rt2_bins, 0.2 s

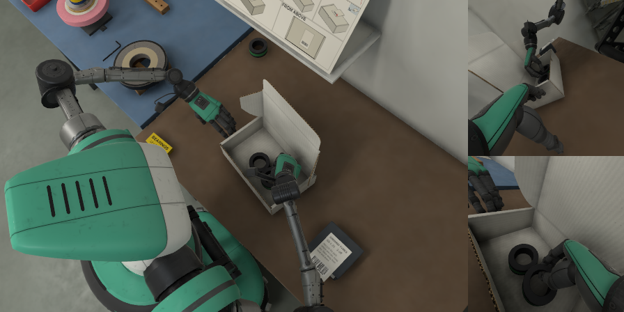R 437 23 31, -15 26 -95, 86 51 1, 5, tips 15 36 125, 21 56 126, 4 56 125, -13 49 122, -28 51 109. L 369 255 48, 7 -25 -97, -26 93 -26, 96, tips 15 13 123, 21 -105 124, 4 -107 126, -13 -107 122, -28 -104 102. Base. Camera 194 -300 1183, 14 36 -92, 81 -58 -11

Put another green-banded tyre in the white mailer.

0 129 139 126 128 127 119 255 128 128 128 128 128 128 128 128 128 128 128 128 128 128 128 128 128 128 128 128 128 0 128 128 128 128 128 128 128 128 128 128 128 128 128 128 128 128 128 128
